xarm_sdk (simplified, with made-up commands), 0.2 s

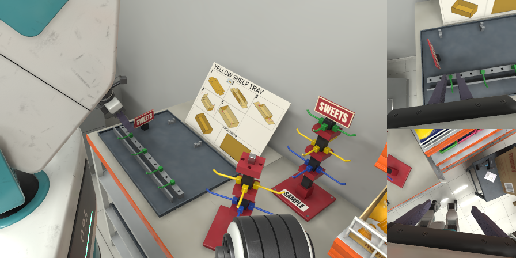R 334 -133 276, 0 0 -100, -17 -98 0, 128. L 169 723 83, 37 17 -91, 43 -90 1, 30. Base. Camera 239 -263 763, 16 80 -58, 99 -17 4
right.set_servo_cartesian([333.9, -133.2, 276.3, -179.9, -0.1, -10.0])
right.set_gripper_position(850)
left.set_servo_cartesian([168.6, 723.1, 83.1, 179.7, -24.0, 25.5])
left.set_gripper_position(197)
base.move(0.0, 0.0, 0.0)

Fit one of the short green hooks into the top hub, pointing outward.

right.set_servo_cartesian([334.3, -133.5, 276.2, -179.9, -0.1, -10.0])
left.set_servo_cartesian([166.5, 727.6, 72.1, 180.3, -24.0, 26.0])
base.move(-0.1, -0.1, 0.0)
